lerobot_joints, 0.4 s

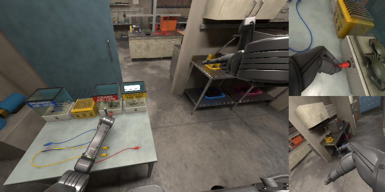R joints 11 128 14 142 -114 73 -4, 442 -319 531, 87 16 -46, 13 -99 -10, 81, tips 13 -10 103, 18 89 104, 3 90 105, -11 90 102, -24 88 86. L joints 19 11 -22 79 -14 -64 145, 614 201 40, 76 -32 -56, 1 -87 50, 0, tips 11 -31 105, 14 -44 106, 5 -37 55, -8 -33 50, -18 -33 45. Torso joints 859. Base. Camera 130 -11 685, 73 -10 -68, -13 -99 0
{"right_j1.pos": 11.0, "right_j2.pos": 128.3, "right_j3.pos": 13.5, "right_j4.pos": 141.9, "right_j5.pos": -114.0, "right_j6.pos": 72.9, "right_j7.pos": -4.4, "right_grip.pos": 100, "right_thumb_x.pos": 12.5, "right_thumb_y.pos": -10.4, "right_thumb_z.pos": 103.3, "right_index_x.pos": 17.8, "right_index_y.pos": 89.0, "right_index_z.pos": 104.3, "right_middle_x.pos": 3.3, "right_middle_y.pos": 89.6, "right_middle_z.pos": 105.3, "right_ring_x.pos": -10.6, "right_ring_y.pos": 89.9, "right_ring_z.pos": 102.2, "right_little_x.pos": -23.6, "right_little_y.pos": 87.9, "right_little_z.pos": 85.8, "left_j1.pos": 19.3, "left_j2.pos": 10.5, "left_j3.pos": -22.1, "left_j4.pos": 78.8, "left_j5.pos": -13.6, "left_j6.pos": -64.1, "left_j7.pos": 144.8, "left_grip.pos": 0, "left_thumb_x.pos": 11.0, "left_thumb_y.pos": -30.7, "left_thumb_z.pos": 105.0, "left_index_x.pos": 13.9, "left_index_y.pos": -43.7, "left_index_z.pos": 105.5, "left_middle_x.pos": 5.5, "left_middle_y.pos": -36.5, "left_middle_z.pos": 55.4, "left_ring_x.pos": -8.3, "left_ring_y.pos": -33.5, "left_ring_z.pos": 50.1, "left_little_x.pos": -17.6, "left_little_y.pos": -33.5, "left_little_z.pos": 45.0, "t1.pos": 858.7, "forward.pos": 0.0, "left.pos": 0.0, "turn_left.pos": 0.0}

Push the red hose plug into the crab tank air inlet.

{"right_j1.pos": 10.5, "right_j2.pos": 128.2, "right_j3.pos": 13.3, "right_j4.pos": 141.5, "right_j5.pos": -114.4, "right_j6.pos": 72.6, "right_j7.pos": -4.4, "right_grip.pos": 100, "right_thumb_x.pos": 12.5, "right_thumb_y.pos": -10.3, "right_thumb_z.pos": 103.3, "right_index_x.pos": 17.8, "right_index_y.pos": 89.0, "right_index_z.pos": 104.3, "right_middle_x.pos": 3.3, "right_middle_y.pos": 89.6, "right_middle_z.pos": 105.3, "right_ring_x.pos": -10.6, "right_ring_y.pos": 89.9, "right_ring_z.pos": 102.2, "right_little_x.pos": -23.6, "right_little_y.pos": 87.8, "right_little_z.pos": 85.8, "left_j1.pos": 22.1, "left_j2.pos": 9.2, "left_j3.pos": -22.3, "left_j4.pos": 74.6, "left_j5.pos": -14.0, "left_j6.pos": -62.5, "left_j7.pos": 144.8, "left_grip.pos": 0, "left_thumb_x.pos": 13.8, "left_thumb_y.pos": -48.3, "left_thumb_z.pos": 99.6, "left_index_x.pos": 16.5, "left_index_y.pos": -29.8, "left_index_z.pos": 100.0, "left_middle_x.pos": 5.5, "left_middle_y.pos": -37.5, "left_middle_z.pos": 53.0, "left_ring_x.pos": -8.3, "left_ring_y.pos": -34.6, "left_ring_z.pos": 47.8, "left_little_x.pos": -17.8, "left_little_y.pos": -34.7, "left_little_z.pos": 43.0, "t1.pos": 859.0, "forward.pos": 0.0, "left.pos": 0.0, "turn_left.pos": 0.0}
